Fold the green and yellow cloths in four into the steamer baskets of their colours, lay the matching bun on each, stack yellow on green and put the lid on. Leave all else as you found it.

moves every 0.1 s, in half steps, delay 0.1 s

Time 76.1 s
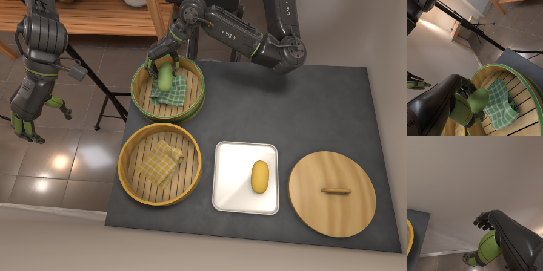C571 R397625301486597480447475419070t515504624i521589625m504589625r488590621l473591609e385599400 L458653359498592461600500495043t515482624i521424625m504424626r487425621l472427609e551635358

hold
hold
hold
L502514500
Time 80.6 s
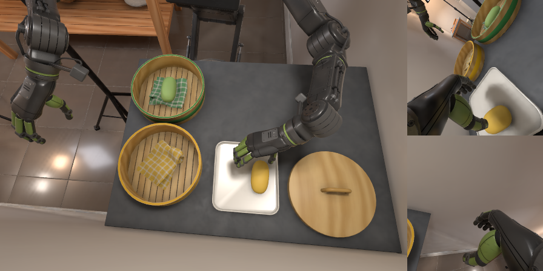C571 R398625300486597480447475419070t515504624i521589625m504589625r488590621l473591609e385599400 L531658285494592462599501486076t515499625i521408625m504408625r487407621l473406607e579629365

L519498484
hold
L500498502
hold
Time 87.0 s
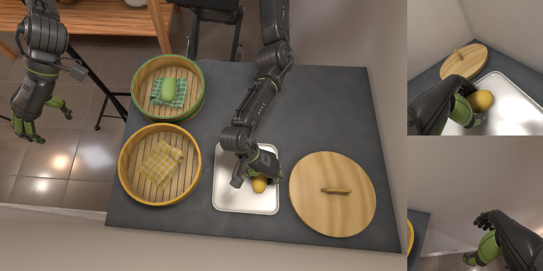C571 R397625301486597480447475419070t515504624i521589625m504589625r488590621l473591609e385599400 L536678274496598481402500519046t515485624i521424625m504424625r487424622l473427609e545638359

L502492502
L500484502
L498464504500502500500
L490446505500504500500
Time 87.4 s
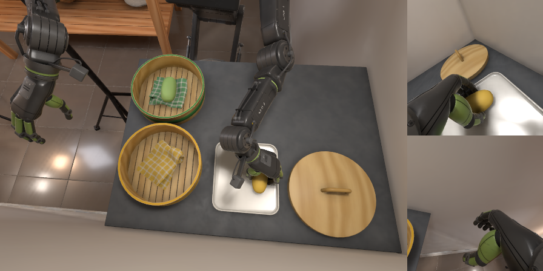C571 R397625301486597480447475419070t515504624i521589625m504589625r488590621l473591609e385599400 L536676274497598481402500520045t515484624i521425625m504424625r487425622l473428609e545638359

L471434508500514500500
L447430512500524500500e497474494
L420434515500536500500
L400444518500544500500
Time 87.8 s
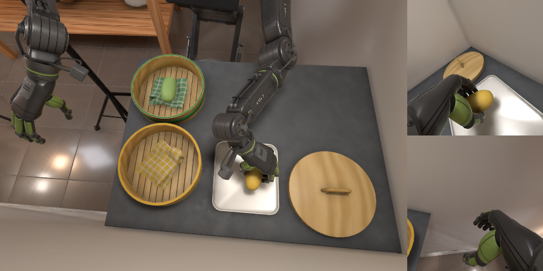C571 R397625301486597480447475419070t515504624i521589625m504589625r488590621l473591609e385599400 L527663276494598481405501532044t515484624i521425625m504425625r487425622l473428609e545634358

L388454519500548500500
L384460521500552502500
L382470520500554502500
L382480520500552500500
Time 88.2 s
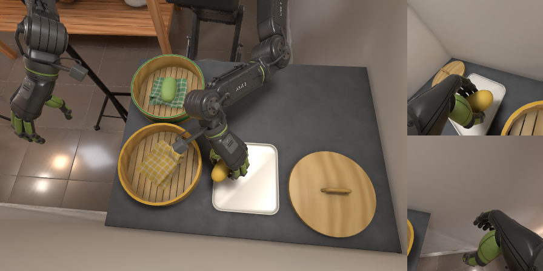C571 R397625301486597480447475419070t515504624i521589625m504589625r488590621l473591609e385599400 L503654279488598485423500564044t515484624i521425625m504425625r487425622l473428609e540632357

L378488522500554500500e455488504
L378494520500554502500e453488506
L380498520500554502500e447488508
L384500521500552502500e443484509
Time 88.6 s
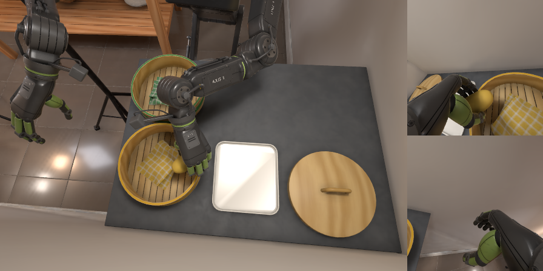C571 R397625301486597480447475419070t515504624i521589625m504589625r488590621l473591609e385599400 L476652283483598491455500589044t515484624i521425625m504425625r487425622l472428609e530630358

L398500518500546502500e451474508
L419502513500536502500e461468507
L451500508498522502500e476476504
L479500506498512502500e488490501
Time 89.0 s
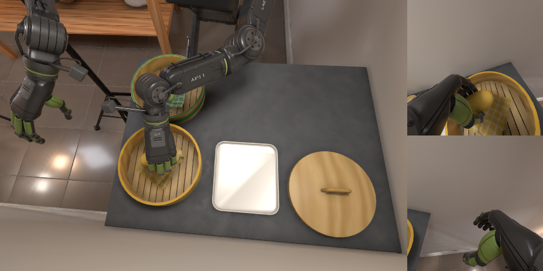C571 R397625301486597480447475419070t515504624i521589625m504589625r488590621l473591609e385599400 L455653286481598497484500599044t515484624i521425625m504425625r487425622l473428609e520625360

L496500502e494492500
Le496498502
L504496502
hold
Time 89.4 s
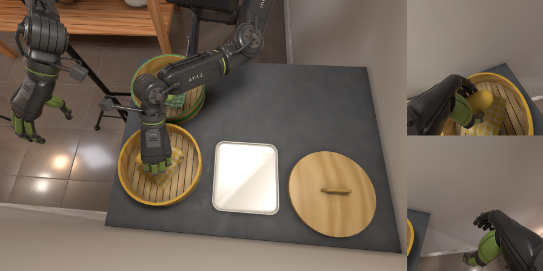C571 R397625301486597480447475419070t515504624i521589625m504589625r488590621l473591609e385599400 L453653286480598497487501599044t515484624i521425625m504425625r487425622l472428609e519623360

L504500502
L506514502e502500498
L506532502e506502497
L504552502500500498500e504508500
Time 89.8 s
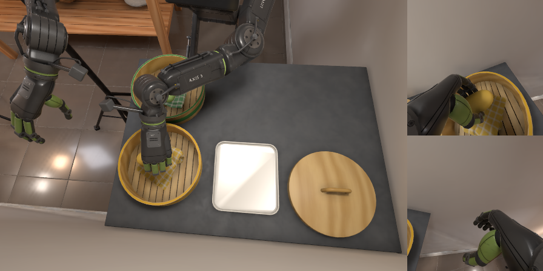C571 R397625301487597479447475419070t515504624i521589625m504589625r488590621l473591609e385599400 L453655287480598497487501599044t515484624i521425625m504425625r487425622l472428609e520624360

L504564504e502518502
L504562504502500500500e500526506
L504554504e498520504
L504540504e498510502
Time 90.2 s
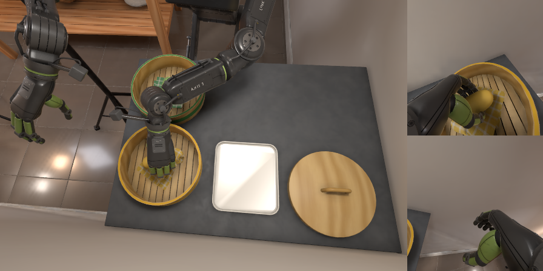C571 R397625301486597479447475419070t515504624i521589625m504589625r488590621l473591609e385599400 L453669287481598498487500599044t515484624i521425625m504425625r487425622l472428609e521627360

L504526502t501494500i499504500r500501500e498504502
L504510502t500498500i500501500m500501500
L502502502t500501500i500499500m500499500r500499500l500499500
Lt500503500i500497500m500496500r500496500l500496500
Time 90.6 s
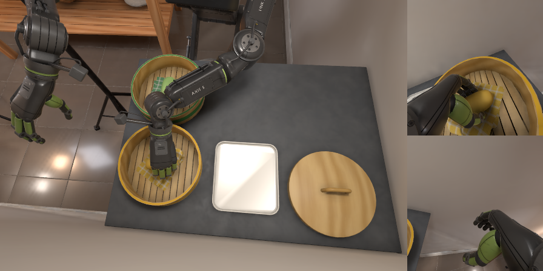C571 R397625301486597480447475419070t515504624i521589625m504589625r488590621l473591609e385599400 L453674287481598498487500599045t515484624i521425625m504425625r487425622l472428609e521629360

Lt500505500i500495500m500494500r500494500l500494500
Lt500512500i500488500m500487500r500487500l500484500
Lt500509500m500490500
Lt500505500l501492499
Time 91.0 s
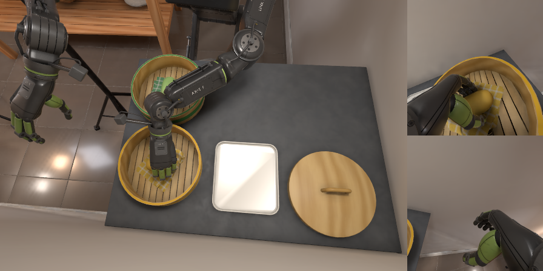C571 R397625301486597480447475419070t515504624i521589625m504589625r488590621l473591609e385599400 L453674287481598498487500599063t515493624i521415626m504415625r487415622l472414610e521629360

Ll500497499
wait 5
L506498502
hold
hold
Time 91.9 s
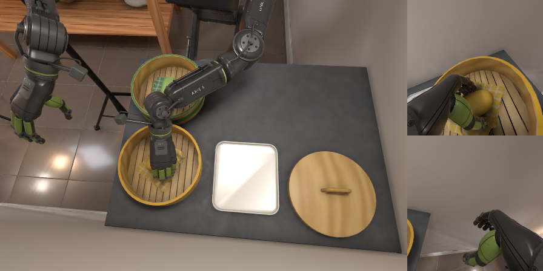C571 R397625301486597480447475419070t515504624i521589625m504589625r488590621l473591609e385599400 L453674287481598498487500599069t515495624i521411625m504411625r487411622l472410609e521629360

hold
L502492502
L502482502
L502462502
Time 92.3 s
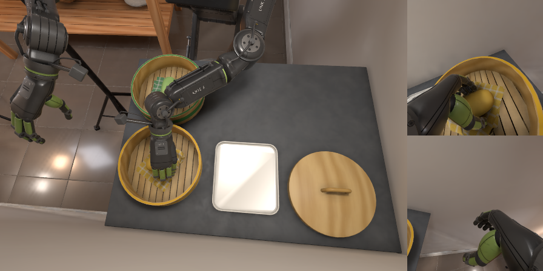C571 R397625301486597480447475419070t515504624i521589625m504589625r488590621l473591609e385599400 L453673287481598498487500599069t515495624i521411625m504411625r487411622l472410609e521629360

L504442502498502500500
L509430507496508500500
L515428509494516501500t500494500i500506500m500506500r500506500l500505500
L527446516490528501500t500488500i500512500m500512500r500512500l500511500
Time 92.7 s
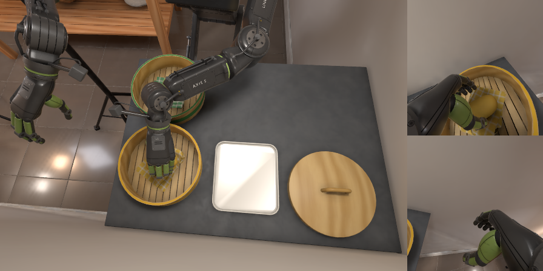C571 R397625301487597480447475419070t515504624i521589625m504589625r488590621l473591609e385599400 L454661287481598496491502600069t515495624i521412625m504411625r487411622l472410609e524624359

L536466523486540501500t500488500i500512500m500512500r500512500l500510500
L546486530484548501500t500490500i500505500m500506500r500505500l500506499e603516492
L550494532482554501500t500497500i500505500m500505500r500505500l500501499
L550500532482556501500t500498500l500503500
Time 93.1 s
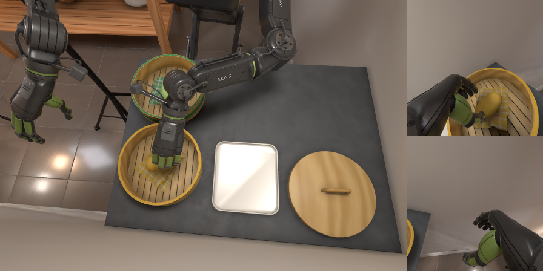C571 R397625301487597480447475419070t515504624i521589625m504589625r488590621l473591609e385599400 L462655292479597491521513597044t515482625i521423625m504423625r487423622l472422610e541625356

L548500532482556501500i500502500m500501500
L548498532482556501500t501493499i500503500m500501500
L550498532482556501500t500498500i500502500
L548500530482554501500t501494499i500504499m500503500
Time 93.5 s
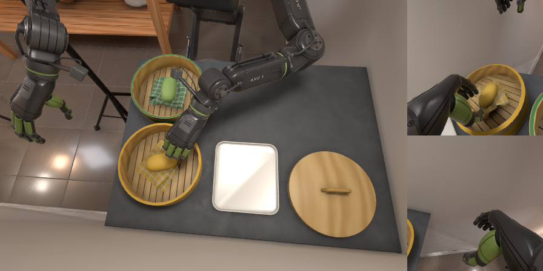C571 R397625301486597480447475419070t515504624i521589625m504589625r488590621l473591609e385599400 L472655298475596487558526577037t515478624i521428625m504426625r487426622l472424610e562629359

L546500528484552501500t500502500i500499500m500501500
L540498525486546501500
L532500521488536501500m500499500
L519500514492524501500i500499500e517500507
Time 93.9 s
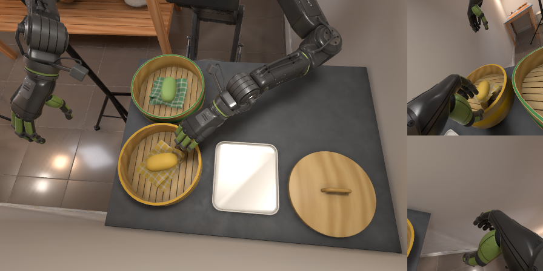C571 R398625301486597480447475419070t515504624i521589625m504589625r488590621l473591609e385599400 L481655304471594485581533548036t515479624i521428625m504428625r487426622l472424610e575631363

L509498507496512502500e504498500
L504498504500504500500
L502498502
hold
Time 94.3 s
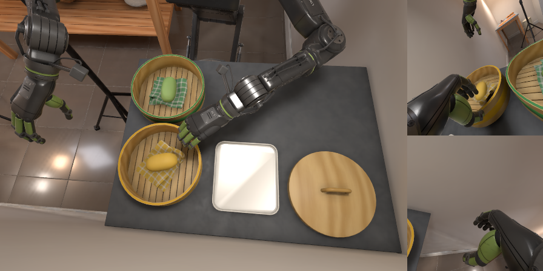C571 R397625301486597480447475419070t515504624i521589625m504589625r488590621l473591609e385599400 L482655305469594485585535540038t515479624i521427625m504427625r487426622l472424610e578631365

hold
hold
hold
L498498502
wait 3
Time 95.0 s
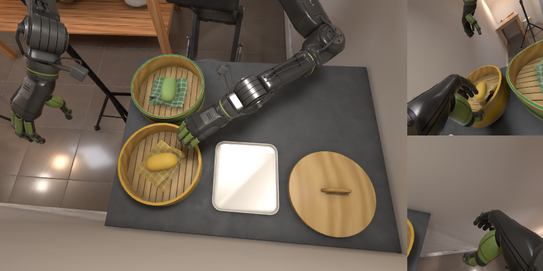C571 R397625301486597480447475419070t515504624i521589625m504589625r488590621l473591609e385599400 L482655305469594485585534541038t515479624i521427625m504427625r487426622l472424610e578631365

L500520504
L500546504
L500564504500502500500
L500564502
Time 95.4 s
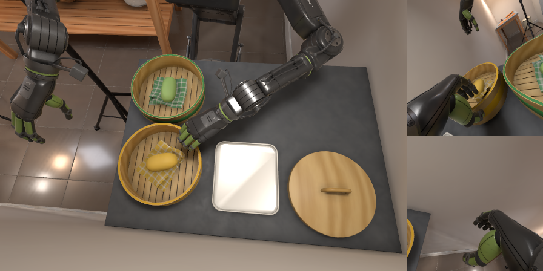C571 R397625301486597480447475419070t515504624i521589625m504589625r488590621l473591609e385599400 L482662305469594485585534541038t515479624i521427625m504427625r487426622l472424610e578634365

L500552502
L502536502
L502518502
hold
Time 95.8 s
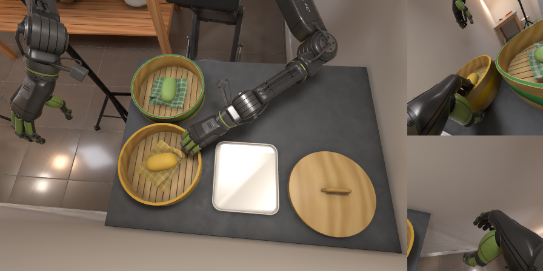C571 R397625301486597480447475419070t515504624i521589625m504589625r488590621l473591609e385599400 L482673305469594485585534540038t515479624i521427625m504427625r487426622l472424610e577639367

hold
Lt500496500i500505500m500505500r500506500l500504500
hold
Lt500496500i500505500m500505500r500506500l500504500
Lt500497500i500505500m500505500r500506500l500504500
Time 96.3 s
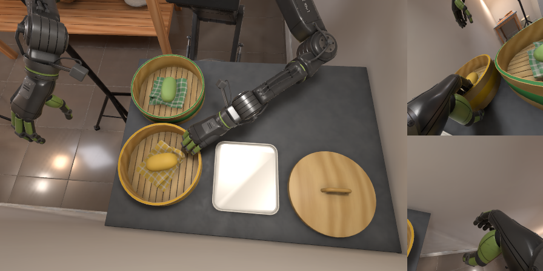C571 R397625301486597480447475419070t515504624i521589625m504589625r488590621l473591609e385599400 L482673305469594485585534540031t515477624i521431625m504431625r487431622l472427610e577640367

Lt500497500i500505500m500505500r500506500l500505500
Lt500497500i500505500m500505500r500506500l500505500
Lt500497500i500505500m500505500r500506500l500506500
Lt500496500i500505500m500505500r500506500l500506500
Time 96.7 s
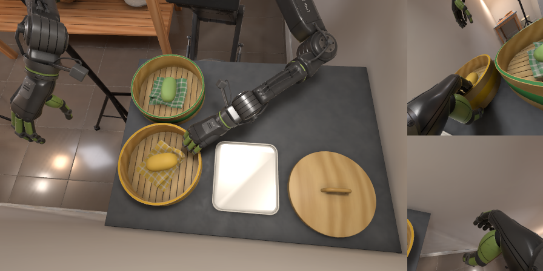C571 R397625301486597480447475419070t515504624i521589625m504589625r488590621l473591609e385599400 L482673305469594485585534540022t515473624i521437625m504437625r487438622l472433610e577640367

Lt500496500i500505500m500505500r500506500l500506500
Lt500496500i500505500m500505500r500506500l500506500
Lt500496500i500500499m500505500r500506499l500506500
Lt500496500i500499499m500505500r501500499l501501499
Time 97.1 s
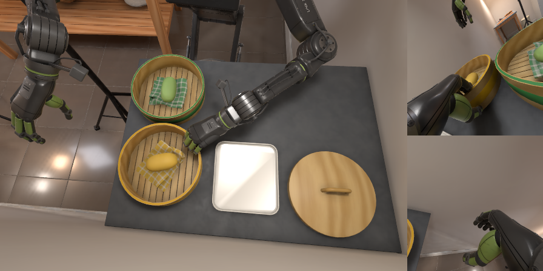C571 R397625301486597480447475419070t515504624i521589625m504589625r488590621l473591609e385599400 L482673305469594485585534540012t515469624i521441626m504443625r487445622l472440610e577640367

Lt499496500m500505500
Lt499496500
Lt500496500i500499500m500501499
Lt500499500m500501499l500499500
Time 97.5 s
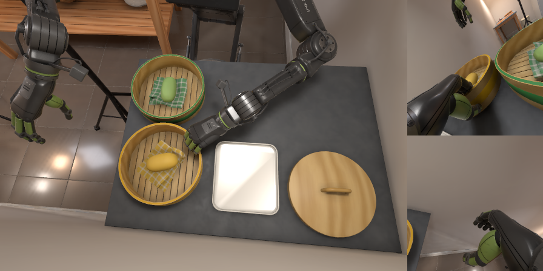C571 R397625301486597480447475419070t515504624i521589625m504589625r488590621l473591609e385599400 L482673305469594485585534540005t515464624i521440625m504448626r488445621l473441609e577640367

Lt501486495i500507498m500506497r500501500
Lt503472487i499514495m501510495r500503499l500501500
Lt505463479i499519492m501513493r500504498
Lt505465480r500505498
Lt504466481m502513493l500502500
